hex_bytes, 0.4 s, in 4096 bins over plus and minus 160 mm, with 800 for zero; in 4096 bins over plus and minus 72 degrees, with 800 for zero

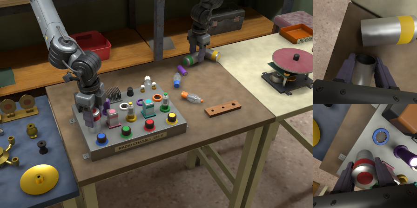R -193 779 858, 0 100 0, 35 0 94, 44. L 198 855 1369, 0 100 0, 64 0 -77, 43. Base. Camera 880, 1 64 77, 100 -2 0

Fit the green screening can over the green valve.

80080080080080080055074A88B6567F47DF7F2A5A800800800
